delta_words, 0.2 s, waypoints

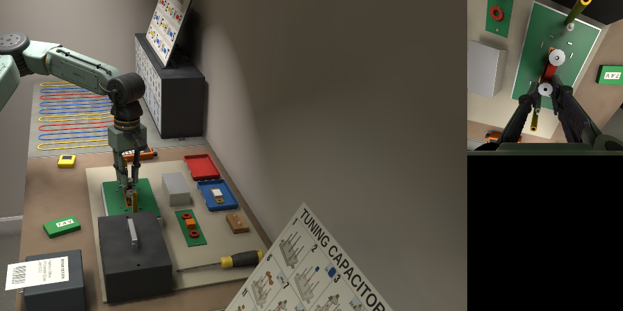R -228 655 1125, 0 100 0, -80 0 -60, 23. Base. Camera 750, 3 45 89, 100 -7 0

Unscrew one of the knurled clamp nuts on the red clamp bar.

R right 1 tipaway 0 open 8 B499500500
